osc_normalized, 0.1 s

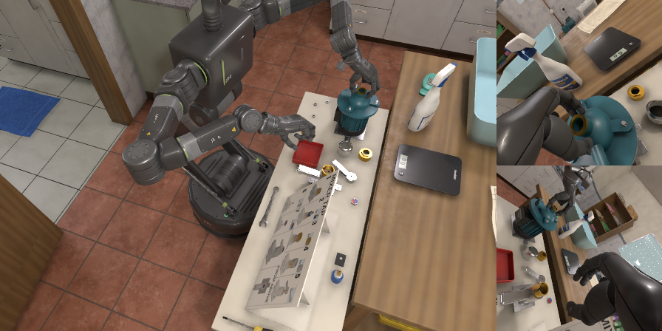R 435 -155 1064, 46 8 -88, 45 84 31, 35, tips 15 22 124, 23 72 126, 6 72 125, -10 40 66, -21 39 59. L 497 216 995, 0 0 -100, -98 -20 0, 41, tips 15 -19 124, 24 -74 126, 6 -75 125, -10 -40 66, -22 -39 59. Base. Camera 708 -831 1976, -33 46 -82, 85 53 -4

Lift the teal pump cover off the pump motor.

[0.000, 0.000, 0.000, 0.000, 0.000, 0.000, 0.26, 0.000, 0.000, 0.000, 0.000, 0.000, 0.000, 0.000, 0.000, 0.000, 0.000, 0.000, 0.000, 0.000, 0.000, 0.000, 0.000, 0.000, 0.000, 0.000, 0.000, 0.000, 0.31, 0.000, 0.000, 0.000, 0.000, 0.014, 0.000, 0.000, 0.010, 0.000, 0.000, 0.000, 0.000, 0.000, 0.000, 0.000, 0.000, 0.000, 0.000]
